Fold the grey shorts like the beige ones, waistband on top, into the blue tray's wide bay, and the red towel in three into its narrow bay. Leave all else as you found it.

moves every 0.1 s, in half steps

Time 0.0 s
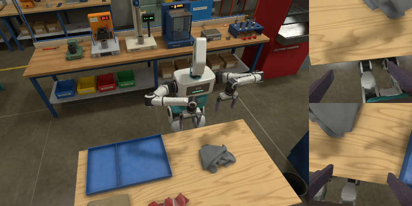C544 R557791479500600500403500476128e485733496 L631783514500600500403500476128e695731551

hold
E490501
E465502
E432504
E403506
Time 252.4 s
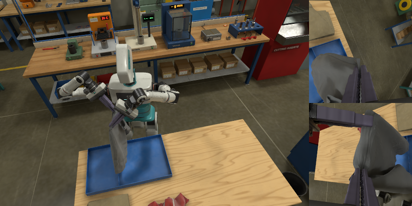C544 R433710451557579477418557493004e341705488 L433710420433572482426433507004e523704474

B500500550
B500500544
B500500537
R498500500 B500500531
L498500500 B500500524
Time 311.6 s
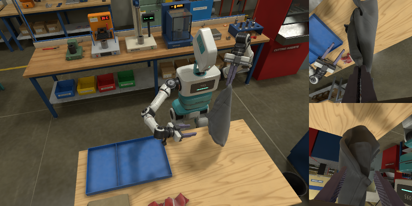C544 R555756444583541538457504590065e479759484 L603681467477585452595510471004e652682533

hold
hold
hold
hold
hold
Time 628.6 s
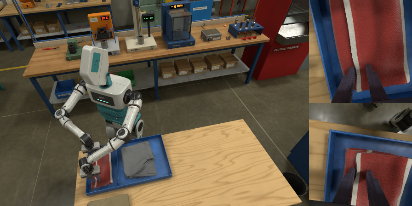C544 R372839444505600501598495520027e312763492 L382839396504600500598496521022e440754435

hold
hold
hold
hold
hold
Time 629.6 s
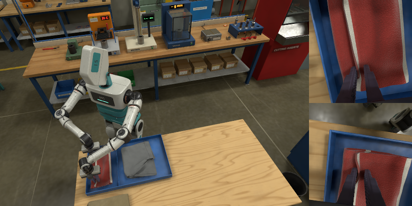C544 R372839444505600501598495520018e312763492 L382839396505600500598495521017e440754435

hold
R500500500500500500494 L498500501500500500495
hold
hold
hold
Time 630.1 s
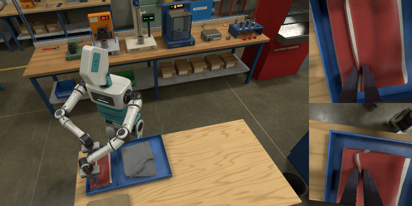C544 R372839444505600501598495520013e312763492 L382839396505600500598495521012e440754435

hold
hold
R500502500500500500497 L500502500500500500497
R500502500500500500497 L500502500500500500505
hold
hold
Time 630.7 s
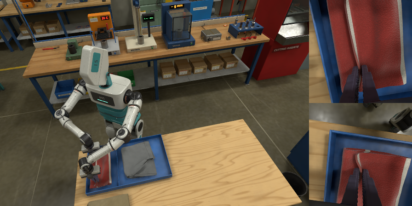C544 R371839444505600501598495520009e312763492 L382839396505600500598495521008e440754435

hold
hold
R500500500500500500497 L500500500500500500504
hold
R500502500501500502503 L499502498500500500490
R499504498501500502495
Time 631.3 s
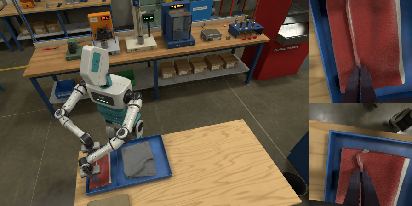C544 R372839444505600501598495520005e312763492 L382839396505600500598495521004e440754435

hold
hold
hold
R498504501
hold
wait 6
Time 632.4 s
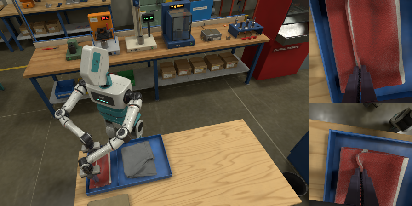C544 R372839444505600501598495520003e312763492 L382839396505600501598495521004e440754435

R496500500 L499498498
R494494501 L497492497
R493492499 L497490497501498502500
R495492498501500502500 L495490498
R495494498 L495494498
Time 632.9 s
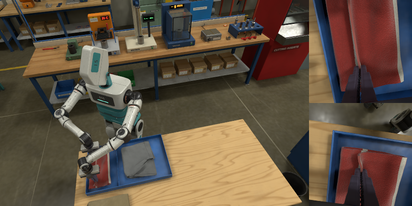C544 R371837443504600501598496520003e312762492 L381837396504600501598496521004e440753435

R495496498 L493496499
R493498499499500503500 L493498499499500503500
R491500500 L492500497
R490500498 L492500497499500503500
R490500498501500502500 L488500499
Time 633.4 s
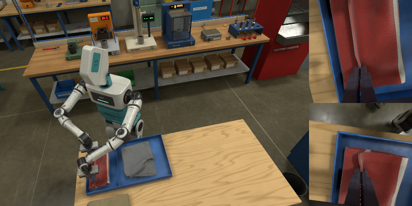C544 R368837443503600501598497520003e311761492 L379836395502600500598498521004e439753435

R488500499 L488500499499500503500
R488500499499500503500 L489500496
R486500498499500503500 L489500496
R486500498 L487502499499500503500
L491502500
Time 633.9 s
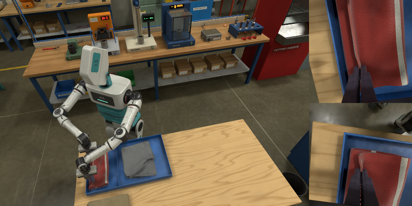C544 R365837442501600501598499521003e310761492 L375836395500600500598500521003e436754436

hold
hold
hold
R495500498499500503510 L495500498502500499510
R489500496 L489500496502500499509
R488500499 L488498499
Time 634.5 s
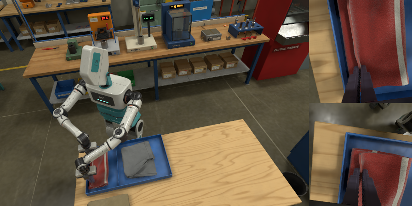C544 R364836442500600500598500521013e310760493 L374836394501600501598499521004e434754437

R490500498500500500506 L490498498498500501515
R495498498 L493498499
R495498498500500500506 L495498498500500500512
R497496499
R497496499498500501503 L497496499500500500503
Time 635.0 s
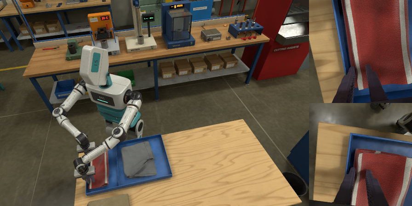C544 R362836441500600500598500521025e309760493 L373836394500600500598500521025e432754437

R500492500 L500492500
R501488502 L500486500
R503476501 L504476500
R507466501 L507466501
R512462501501500502500 L511462504501500502500
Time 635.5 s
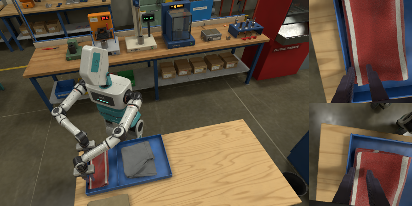C544 R363831442500600499598501521028e308757493 L373831394500600500598500521028e434751436

R517466503500498504500 L515466504500500504500
R528470505500498504500 L528468503500500504500e553476487
R540472506499500507500 L540472506501500506500e563476485
R550474509499500507500 L550474509499500507500
R555476511499500507500 L555476511499500507500
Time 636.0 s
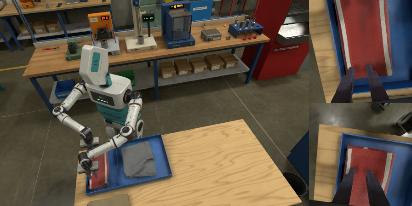C544 R372822443494600499598506521028e315752488 L382822396495600499598505521028e450746433

R536484506 L536484508
hold
R498502501
L499502498
hold
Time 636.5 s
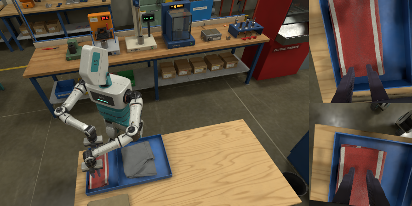C544 R376820444493600498597508521028e319751487 L386820396493600499598507521028e457745432

hold
R516510512500500500496 L517508495499500498496
R533518525501500497492 L536518488499500498491
R538520527 L544524487501500497500
R532520523501500497487 L537524490501500497487
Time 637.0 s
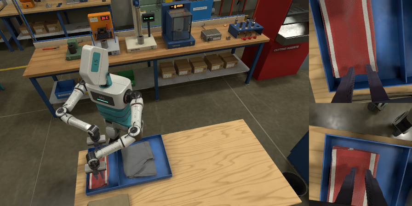C544 R382823448494600499598506521020e321753486 L393823394495600499598505521019e461746433

R524522520500500496500 L529522492
R517522514 L521522493499500498500
R510522509501502497500 L511522495
R504524505 L504524498501500497500
R500524500 L500524500
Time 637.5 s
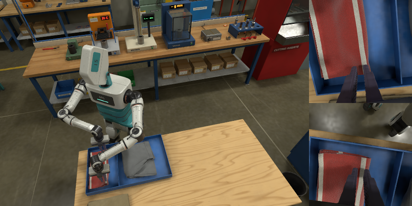C544 R386830452496600499598504520015e322757487 L398830393496600499598504521015e463749433

R499522498 L500524500
R500524500 L501524502
R500524500 L500522500
R500514500 L499512498
L500504500
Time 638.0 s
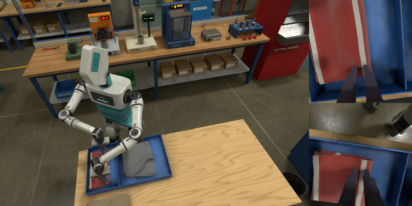C544 R386835452496600499598504520015e323760487 L398835393497600499598503521015e461752433

R500500500500498500497
R500500500500500500509
hold
hold
hold
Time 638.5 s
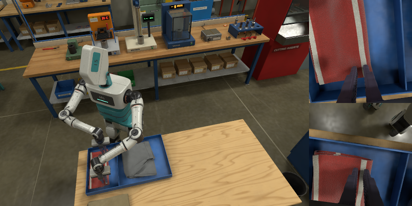C544 R386835452496600499598504520014e323760487 L398835393497600499598503521015e462752433

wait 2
L500502500
R500504500 L500506500
R500508500 L500508500
R500510500499498498500 L500508500
R500508500 L498508501
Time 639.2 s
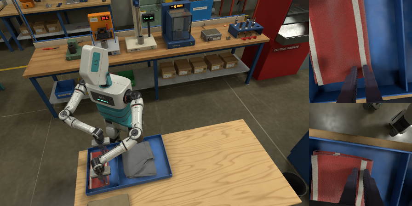C544 R386837452497600499598503521014e322761487 L398837393497600499598503521015e461753433

R498508501 L498510501498500501497
R498510501 L499510498498500501496
R497512499 L500508500500500500508e497496499
R499510498 L500508500
R500508500 L500508500500500500503
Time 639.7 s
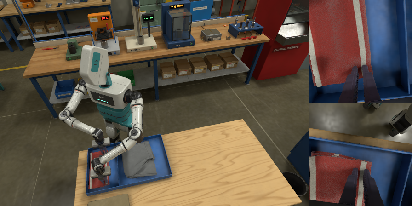C544 R386839452497600499598503521014e322762488 L397838393497600499598503521011e461753433

R500508500 L500510500
hold
hold
hold
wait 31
R500484500500500500504 L500486500500500500504
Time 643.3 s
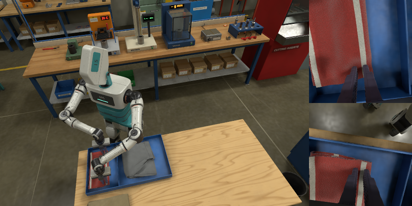C544 R386839452497600499598503521014e322762488 L397839393497600499598503521014e461753433

R500462500500500500508 L500468500501500502508
R500452500 L500456500
R500452500501500502512 L500452500500500500506
R500452500 L500448500
R498452501500498500507 L503448501500498500506
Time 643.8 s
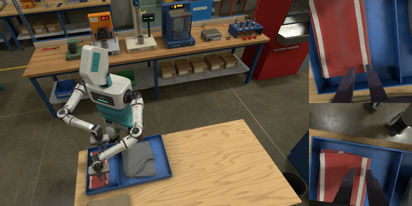C544 R386826452497600499598504521033e321756486 L397826393496600499598504521032e463748433

R489452505500490500500 L510446509498490501500
R477452508498482501507 L517442519495482504507e543466503
R463452514496478502500 L529438531493478505500
R451450522496478502507 L539436544495478502507
R440450527498478501500 L549436551495478502500
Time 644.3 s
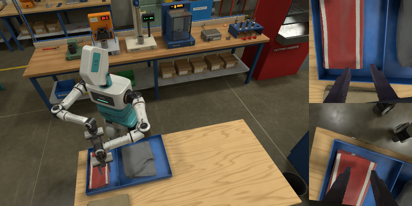C544 R377812456496600495592505538047e312749489 L405809401494600492592509537046e476740435

R430452529499478503507 L557436554495478504507
R426454531499478503500 L561438554495478504500
R425456533498478501507 L562440551496478502507
R425458533498478501500 L561446545496478502500
R429460532499478503505 L560450537496478502505e558480538
